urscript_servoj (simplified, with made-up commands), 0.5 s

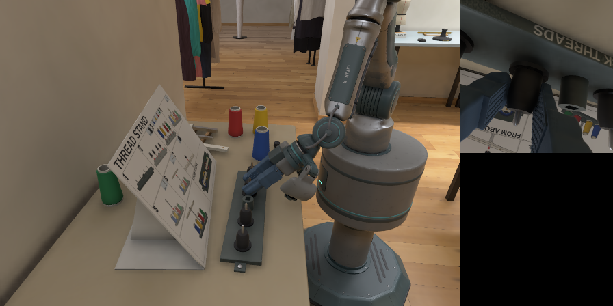R joints -61 23 130 -103 38 146, 412 382 46, 76 13 -64, -16 99 1, 27. Torso joints 22. Base. Camera 358 1057 558, 13 -85 -51, -99 -14 -2
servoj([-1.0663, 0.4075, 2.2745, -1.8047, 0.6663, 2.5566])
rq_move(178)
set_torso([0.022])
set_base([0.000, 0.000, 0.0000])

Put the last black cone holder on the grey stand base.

servoj([-1.0663, 0.4256, 2.2758, -1.8282, 0.6691, 2.5863])
rq_move(141)
set_base([0.000, 0.000, 0.0001])
